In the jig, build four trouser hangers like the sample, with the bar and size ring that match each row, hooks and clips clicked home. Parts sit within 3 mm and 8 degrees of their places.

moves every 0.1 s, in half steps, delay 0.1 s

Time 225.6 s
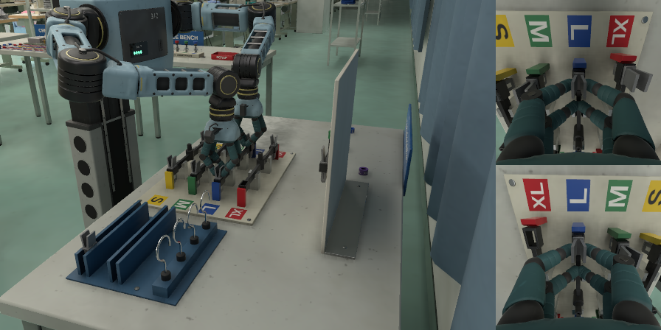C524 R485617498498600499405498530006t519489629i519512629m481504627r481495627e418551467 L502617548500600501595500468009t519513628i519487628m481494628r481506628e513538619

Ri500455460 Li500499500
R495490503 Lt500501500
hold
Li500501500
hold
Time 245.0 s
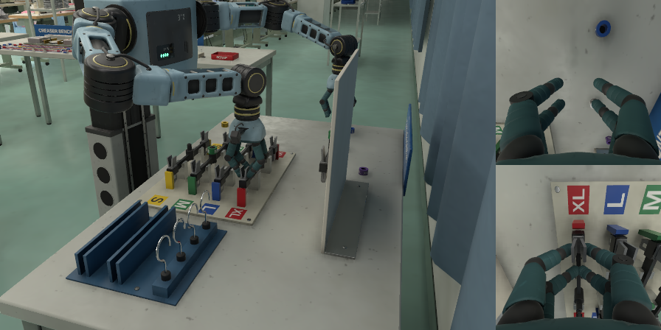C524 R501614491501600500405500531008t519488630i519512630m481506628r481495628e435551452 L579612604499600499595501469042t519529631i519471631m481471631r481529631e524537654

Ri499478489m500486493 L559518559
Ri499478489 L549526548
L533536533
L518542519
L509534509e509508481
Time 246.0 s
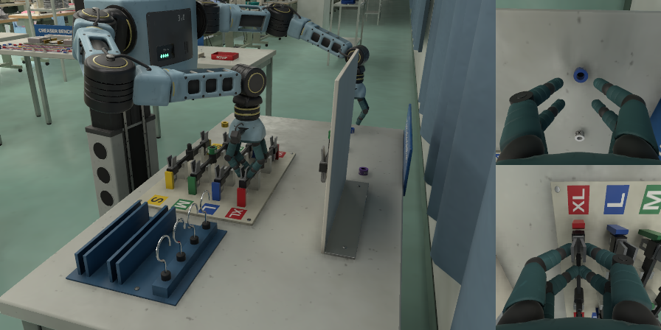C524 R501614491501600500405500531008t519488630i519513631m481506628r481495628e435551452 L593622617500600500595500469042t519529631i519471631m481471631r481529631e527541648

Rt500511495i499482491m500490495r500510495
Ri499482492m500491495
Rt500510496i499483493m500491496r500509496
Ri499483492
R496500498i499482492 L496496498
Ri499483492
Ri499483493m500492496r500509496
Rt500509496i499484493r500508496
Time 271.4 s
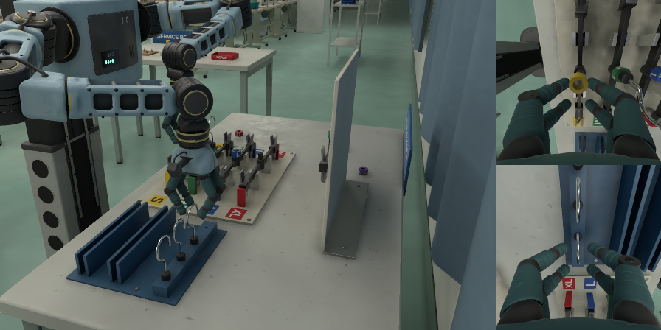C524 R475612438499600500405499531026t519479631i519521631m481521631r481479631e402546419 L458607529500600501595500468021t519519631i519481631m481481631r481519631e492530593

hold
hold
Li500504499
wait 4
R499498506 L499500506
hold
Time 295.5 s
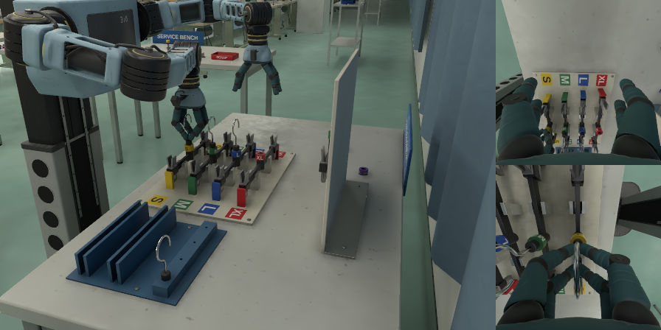C524 R461608539500600496405501532000t519492629i519507629m481504631r481493631e450550465 L509586584500600500595500469112t518566631i519434631m481434631r481566631e469531649

R498486497
R498482497
R496482498
hold
hold
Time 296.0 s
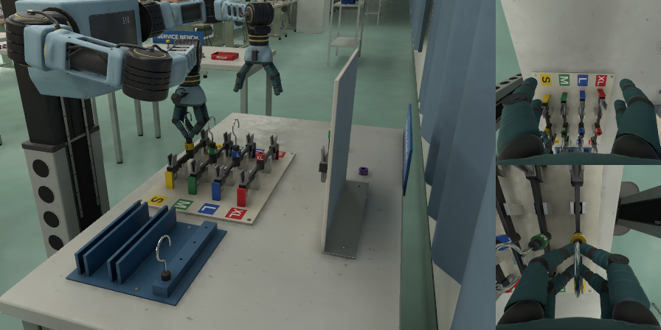C524 R461606538500600497405500532000t519492630i519507630m481504631r481493631e450550464 L510586584500600500595500469112t518566631i519434631m481434631r481566631e469532649

hold
hold
hold
hold
hold
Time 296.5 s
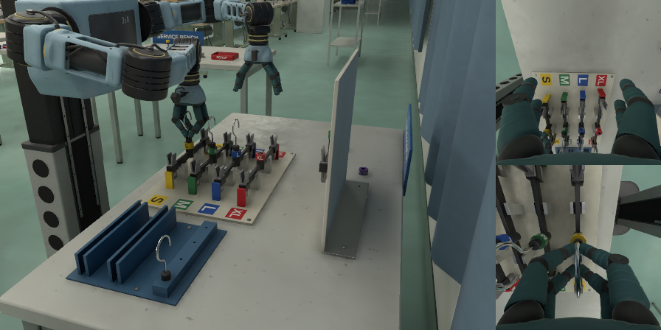C524 R461606538500600498405500532000t519492630i519507630m481504631r481493631e450550464 L509586584500600500595500469112t518566631i519434631m481434631r481566631e469532649

hold
hold
R499508498t500504499i500493497m500492497r500507497
R499516498t500501500i500499500m500499500r500501500
R497516500t500498500i500502500m500502500r500498500
R497508500t500496500i500504500m500504500r500496500
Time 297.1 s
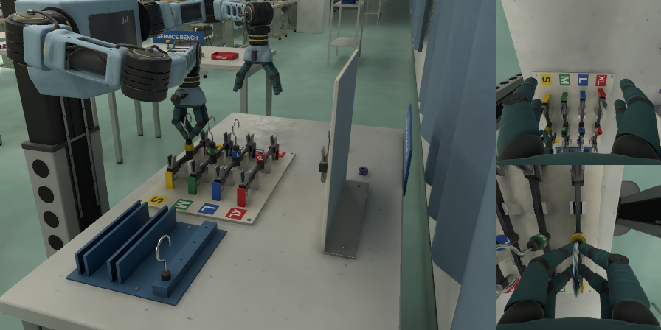C524 R461607538500600498405501532001t519491631i519508631m481505631r481492631e450550464 L509586584500600500595500469112t518566631i519434631m481434631r481566631e469532649

Rt500492500i500508500m500511500r500492500
R497494500t500491500i500510500m500511500r500492500
R496466498t500495500i500507500r500493500
R496432498i500503500
R499398498
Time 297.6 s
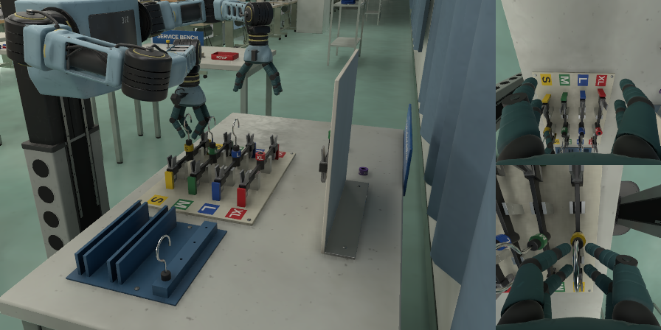C524 R461605538500600498405501532019t519482631i519518631m481517631r481483631e450550464 L509586584500600500595500469112t518566631i519434631m481434631r481566631e469532649

R498380497m500501500
R497380482e502438486
R499396464501500502500e492426469 Le502502499
R500422434e481442440 Le500494497
R503446407t500497500i500503500m500503500r500497500e465460420
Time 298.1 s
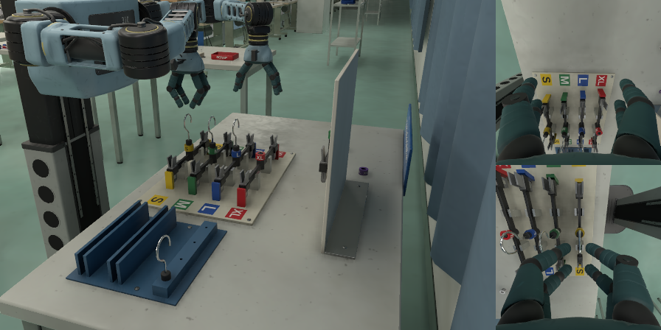C524 R462582535500600498405501532019t519482631i519518631m481518631r481482631e451538462 L509586584500600500595500469112t518566631i519434631m481434631r481566631e469532649

R503468390500500500500e453486406
R504482384
R504490384
R504494384
R502498383
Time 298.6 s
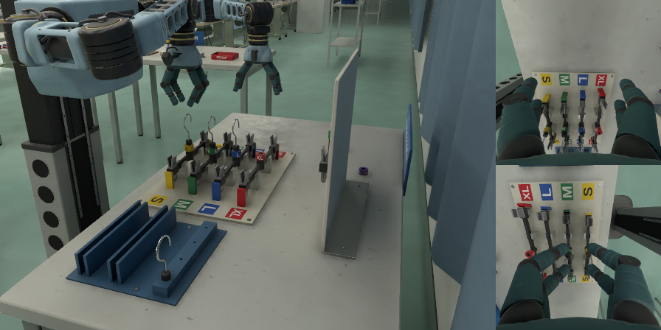C524 R462576512500600499405500532025t519479631i519521631m481521631r481479631e441534443 L509586584500600500595500469112t518566631i519434631m481434631r481566631e469531649

R503500380
R502500376
R503500373500500500500
R504500367
R505502362
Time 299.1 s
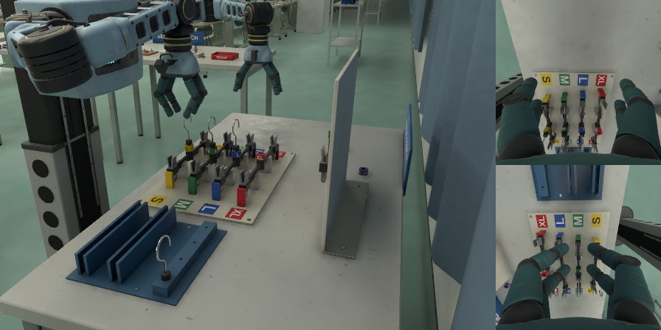C524 R463576487500600500405500532025t519479631i519521631m481521631r481479631e423536427 L509586584500600500595500469112t518566631i519434631m481434631r481566631e468531649

R504500357
R505500356
R504500354
R504502354
R503506356
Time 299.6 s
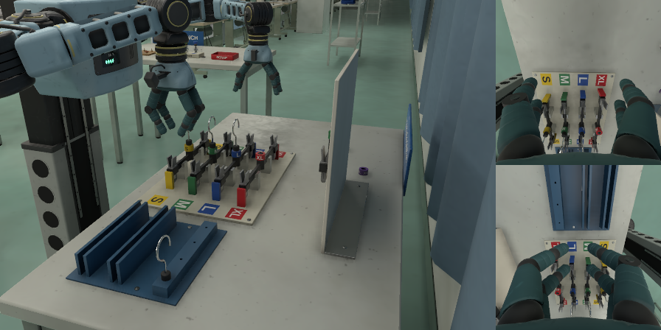C524 R465576457500600500405500532025t519479631i519521631m481521631r481479631e402537418 L509586584500600500595500469112t518566631i519434631m481434631r481566631e469531649

R503510356
R504518357
R504526357
R504542364499500498500
R502562376
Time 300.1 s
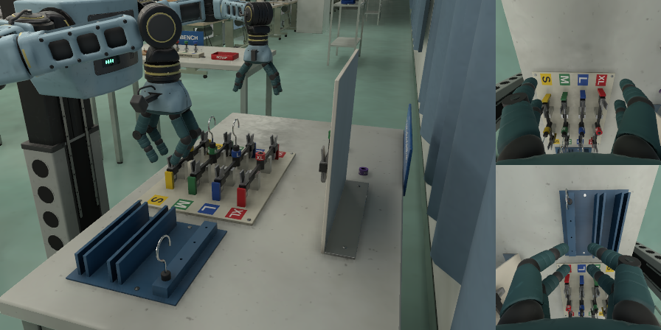C524 R466579427500600500405500532025t519479631i519521631m481521631r481479631e392537417 L509586584500600500595500469112t518566631i519434631m481434631r481566631e469531649

R501590406
R499612437
R498624467
R498624487e508520501
R498608497
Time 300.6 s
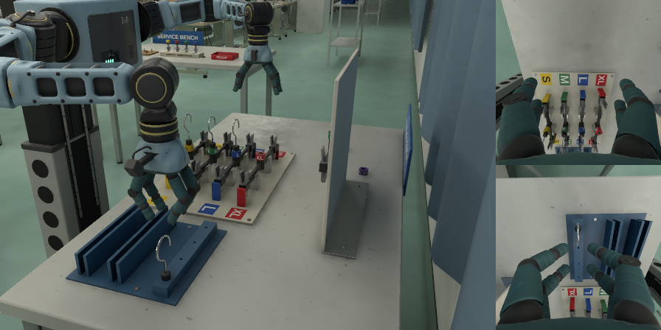C524 R466599411500600501405500532025t519479631i519521631m481521631r481479631e390541417 L509586584500600500595500469112t518566631i519434631m481434631r481566631e469531649

R497586500
R496556501
R497532502
R497514502500500500500
hold
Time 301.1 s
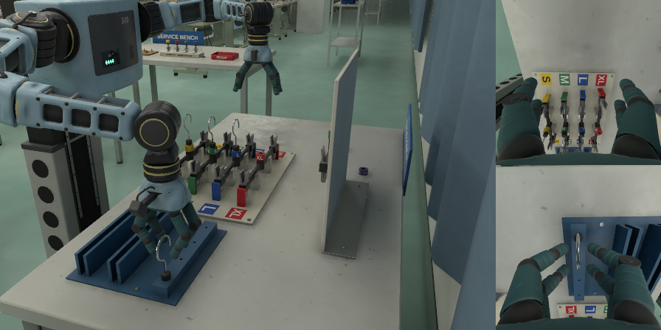C524 R466614411500600500405500532025t519479631i519521631m481521631r481479631e391544417 L509586584500600500595500469112t518566631i519434631m481434631r481566631e469531649

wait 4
R500498503
hold
hold
hold
R498514501
R497528500
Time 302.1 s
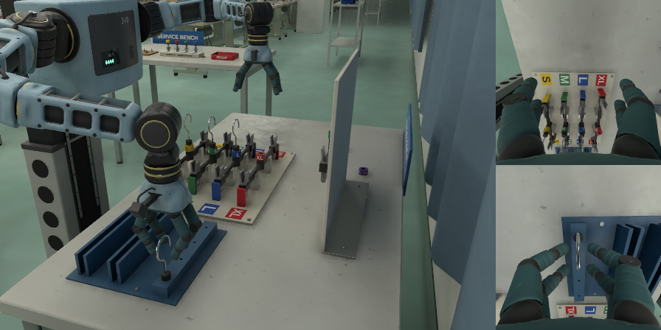C524 R466615411500600500405500532025t519479631i519521631m481521631r481479631e391544417 L509586584500600500595500469112t518566631i519434631m481434631r481566631e469531649

R497534500
R500530500t500504500i500496500m500494500r500505500
R498524501
R498520501t500504500i500496500r500505500
R498514501t500504500i500496500m500494500r500505500
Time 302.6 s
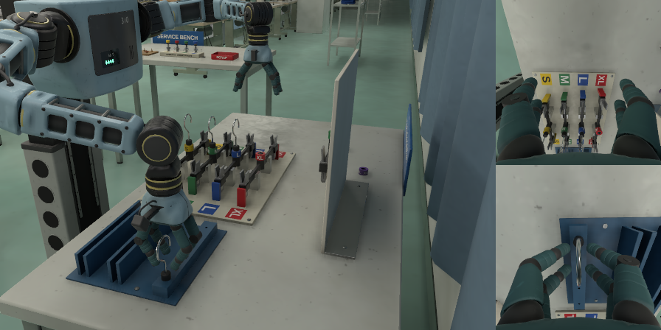C524 R466621411500600500405500532020t519482631i519518631m481517631r481482631e392546417 L509586584500600500595500469112t518566631i519434631m481434631r481566631e469531649

R498510501t500504500i500496500m500494500r500505500
Rt500504500i500496500m500494500r500505500
Rt500504500i500496500m500494500r500505500
Rt500504500i500496500m500494500r500505500
Rt500504500i500496500m500495500r500505500
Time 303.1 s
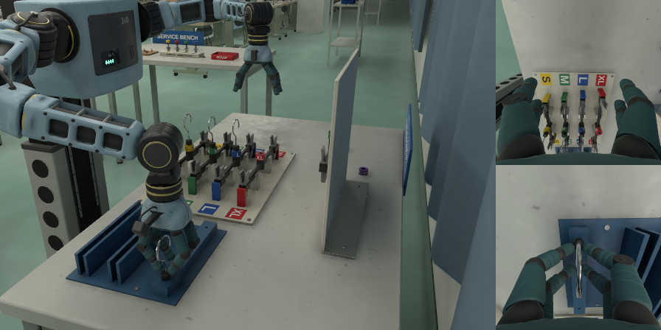C524 R466623411500600500405500532009t519488631i519513631m481509631r481489631e393547417 L509586584500600500595500469112t518566631i519434631m481434631r481566631e469531649

Rt500504500i500496500r500505500
Rt500504501i500496501r500505500
Rt500501500i500499500m500498499r500502499
Rt500502499i500495498m500493497r500506497
R498482501t500505496i500490494m500488494r500511494
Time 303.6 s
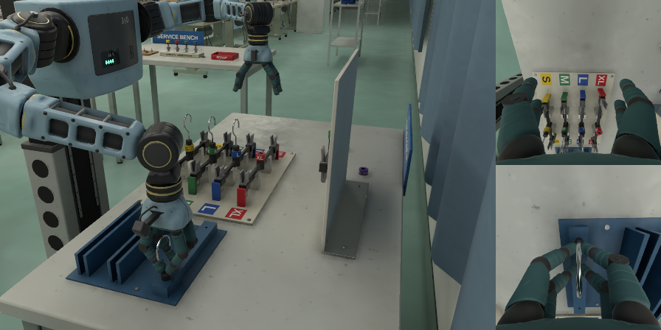C524 R466623411500600500405500532002t519492632i519510632m481506632r481493632e393547417 L509586584500600500595500469112t518566631i519434631m481434631r481566631e469531649

R498450501t500508496i500487493m500485492r500514493
R500418503i500489494
R499394506i500489495
R507396527
R520408559m500486493
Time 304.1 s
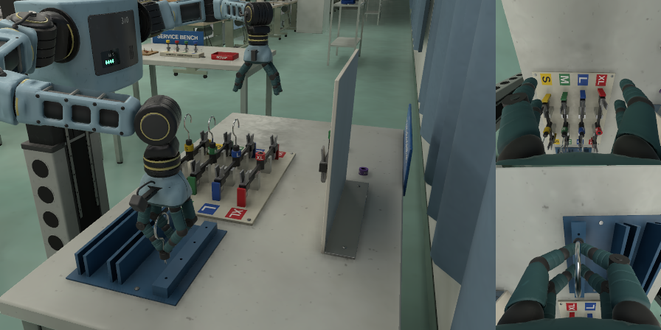C524 R467609411500600500405500532000t519493630i519508630m481505631r481494631e391544417 L509586584500600500595500469112t518566631i519434631m481434631r481566631e469531649

R533430592
R541450613
R548466626e567496511
R548476630500498500500e579500518
R548480633
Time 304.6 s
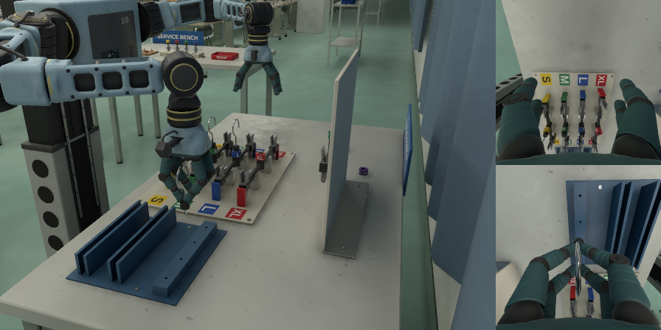C524 R475597432500600500405500532000t519493630i519508630m481505631r481494631e398542418 L509586584500600500595500469112t518566631i519434631m481434631r481566631e469531649

R546484634
R548486633
R548486633
R548486633
R547486631
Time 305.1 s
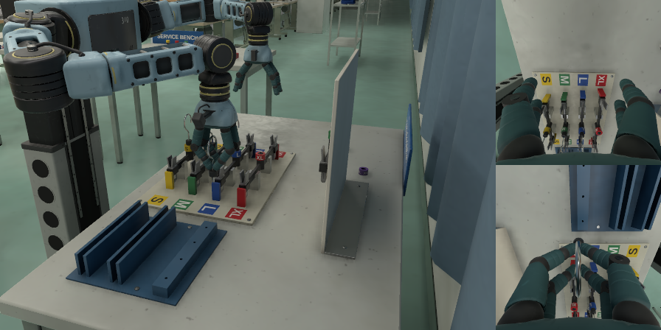C524 R486593460500600499405500531000t519493630i519508630m481505631r481494631e416543424 L509586584500600500595500469112t518566631i519434631m481434631r481566631e469531649

R546486630
R545486625
R544486623 L497498500
R543486619
R541486616
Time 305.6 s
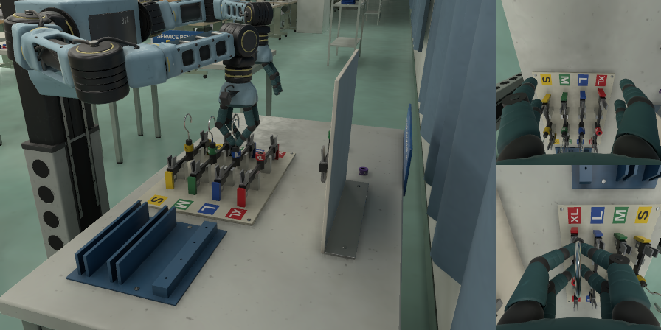C524 R497591487499600499405500531000t519493630i519508630m481505631r481494631e436543438 L509586584500600500595500469112t518566631i519434631m481434631r481566631e469531649

R540488611500500497500
R539488610
R538488605
R534492596
R529500585
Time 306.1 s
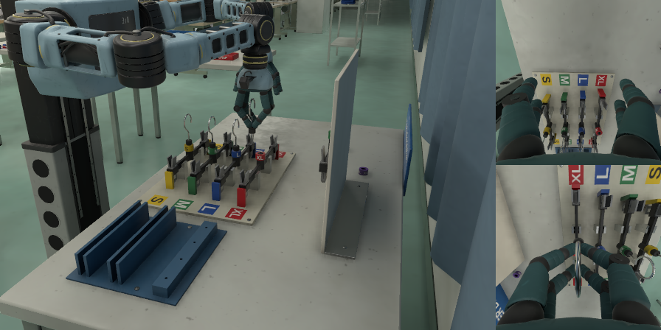C524 R506588511500600499405500531000t519493630i519508630m481505631r481494631e449541458 L509586584500600500595500469112t518566631i519434631m481434631r481566631e469531649

R523514567
R516530543
R509536523
R501530509
R498518501
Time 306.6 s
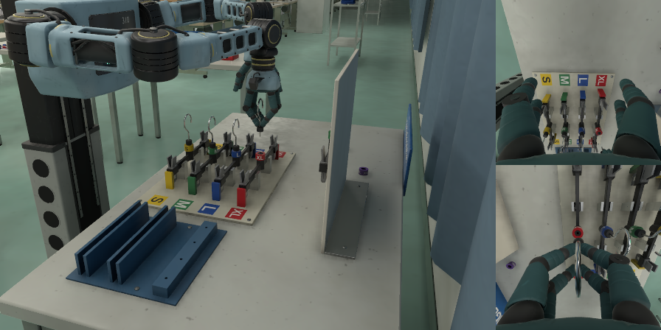C524 R511593523500600499405500531000t519493630i519508630m481505631r481494631e453542472 L509586584500600500595500469112t518566631i519434631m481434631r481566631e469531649

hold
hold
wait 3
R496498498
R495498496
hold
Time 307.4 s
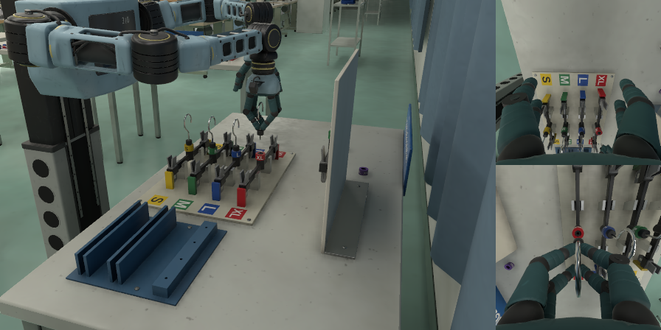C524 R511595523501600500405501531000t519493630i519508630m481505631r481494631e453543472 L509586584500600500595500469112t518566631i519434631m481434631r481566631e469531649

hold
hold
R499514498496500501500
R500530497494502502500
R502540499494502502500
R499542498
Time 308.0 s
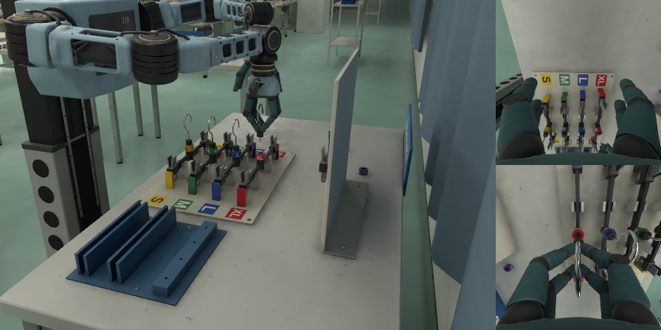C524 R511597523500600498405501532000t519493630i519508630m481505631r481494631e453543473 L509586584500600500595500469112t518566631i519434631m481434631r481566631e469531649

R498534497
R496526498
R496520498
R497516500
R497510500
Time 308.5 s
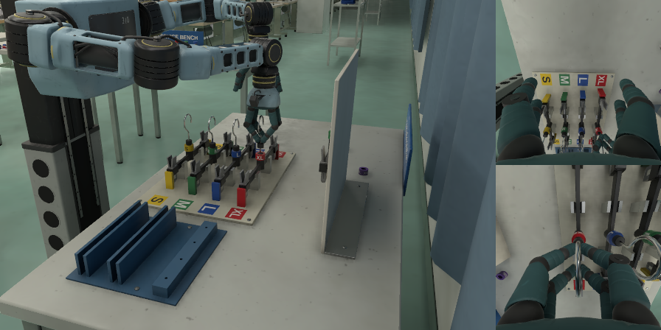C524 R511604522499600496405501532000t519493630i519508630m481505631r481494631e453546474 L509586584500600500595500469112t518566631i519434631m481434631r481566631e469531649

Rt500506497i500491496m500488494r500511494
Rt500504499i500495499m500492497r500507497
Rt500503499i500496499m500493497r500506497
hold
Ri500495498
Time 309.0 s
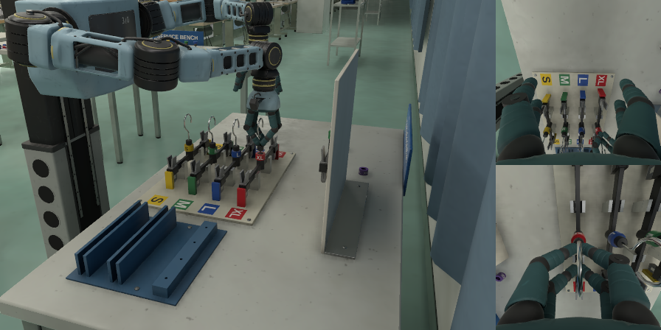C524 R511605522499600496405501532000t519493631i519509631m481505631r481493631e453547475 L509586584500600500595500469112t518566631i519434631m481434631r481566631e469531649

R497502500
R497510500
R497518500
R496522498
R496524498
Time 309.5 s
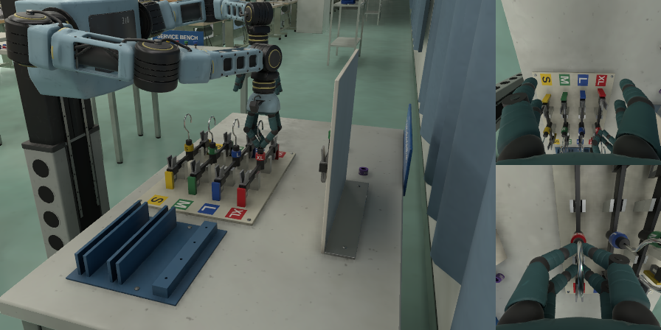C524 R512607523499600496405501532000t519492631i519509631m481505631r481493631e453548475 L509586584500600500595500469112t518566631i519434631m481434631r481566631e469531649

R496526498i500495498m500492497r500507497
R498528497i500493498m500491496r500509497
Rt500505498i500492497m500489495r500510496
R498514497t500506498i500491496m500488494r500511495
R498492497t500507498i500490496m500487494r500512494
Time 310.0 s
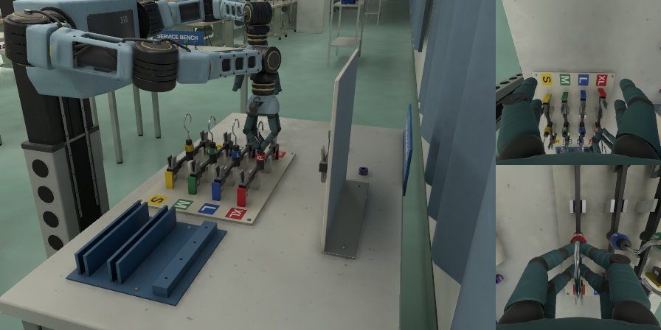C524 R511608523500600495405501532000t519492630i519508630m481505631r481493631e453548476 L509586584500600500595500469112t518566631i519434631m481434631r481566631e469531649

R498480497t500508497i500488495m500486492r500514493
R498480497m500486493
R494482499
hold
hold
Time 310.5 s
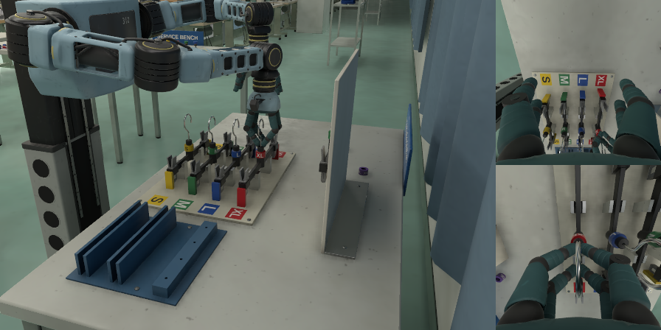C524 R511606522499600496405501532000t519492630i519509630m481505631r481493631e453547475 L509586584500600500595500469112t518566631i519434631m481434631r481566631e469531649

hold
hold
hold
hold
R497508500t500507497i500488495r500513494
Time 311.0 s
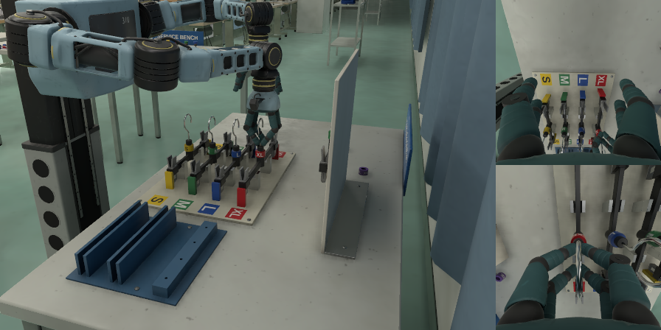C524 R511606522499600496405501532000t519492630i519509630m481505631r481494631e453547475 L509586584500600500595500469112t518566631i519434631m481434631r481566631e469531649

R497514500t500503499i500493497m500493496r500508496
R497514500t500496500i500502500m500504499r500497499
Rt500491501i500509501m500512500r500489500
R496502498t500490501i500510501m500512500r500489500
R496494498
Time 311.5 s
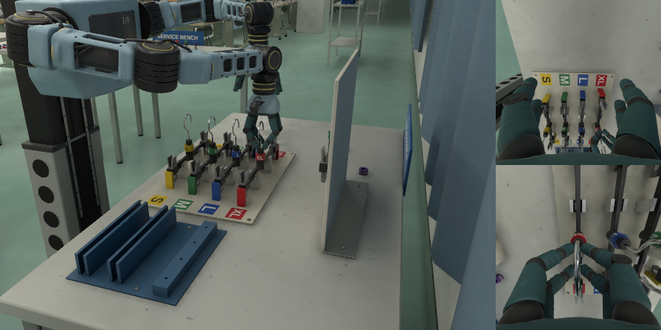C524 R511608523499600496405501532010t519486631i519513631m481511631r481488631e453548475 L509586584500600500595500469112t518566631i519434631m481434631r481566631e469531649

R498468497t500497500
R499434498i500501500
R497400500
R494382499
R491386491
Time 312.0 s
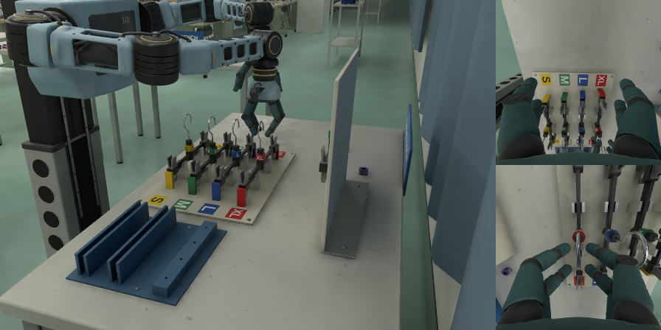C524 R512596523500600496405501532020t519482631i519518631m481518631r481482631e454544474 L509586584500600500595500469112t518566631i519434631m481434631r481566631e469531649

R486406483
R477434467
R466458453
R457476440
R451486432503500500500t500494500i500506500m500506500r500494500
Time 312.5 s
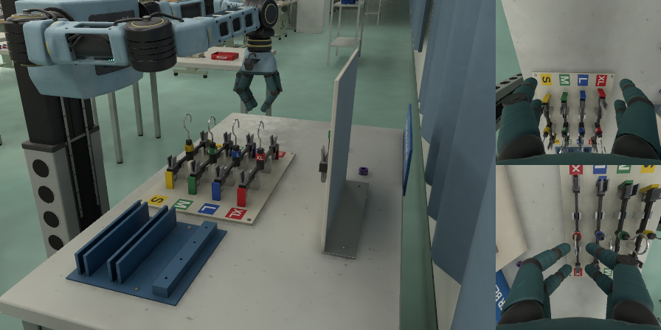C524 R508580517500600496405501532020t519482631i519518631m481518631r481482631e453536468 L509586584500600500595500469112t518566631i519434631m481434631r481566631e469531649

R448492427t500482500i500518500m500518500r500482500
R444496422t500472500i500529500m500529500r500471500
R439498418t500465500i500536500m500536500r500464500
R436500413501498502500t500472500i500533499m500534499r500467499
R435500409t500480499
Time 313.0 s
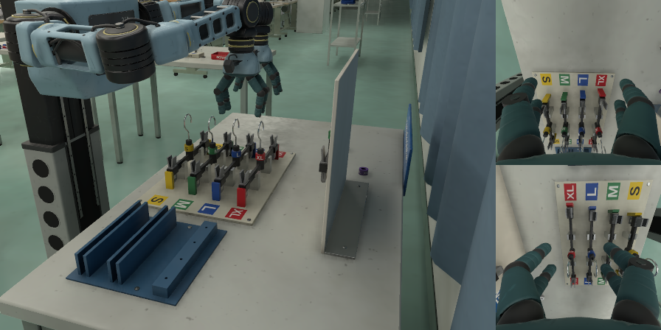C524 R496578501501600498405501532085t519448632i519549633m481549632r481451632e445537450 L509586584500600500595500469112t518566631i519434631m481434631r481566631e469531649

R433500406r500488499
R433500406501500502500
R433498406
R433498406i500501500
R433500406
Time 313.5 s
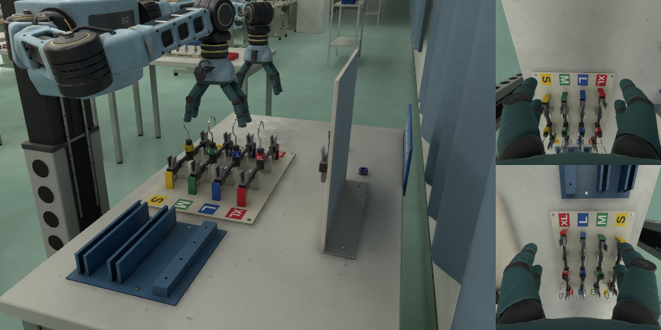C524 R483578482501600499405501532112t519434631i519565631m481566631r481434631e430539432 L509586584500600500595500469112t518566631i519434631m481434631r481566631e468531649

R436508410501500502500
R441516421
R458530444
R473538465
R487536485
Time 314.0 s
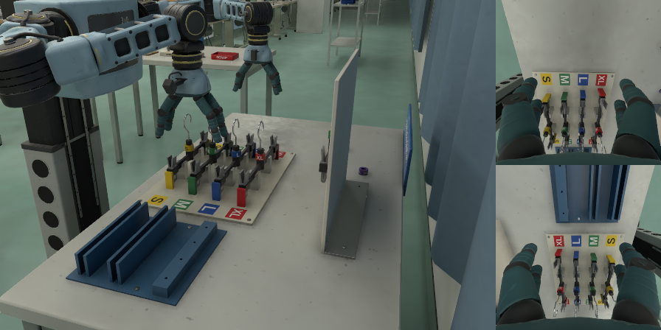C524 R471581466501600500405501532112t519434631i519566631m481566631r481434631e411540421 L509586584500600500595500469112t518566631i519434631m481434631r481566631e469531649

R495524493
R497512500
R497504500
hold
hold
hold
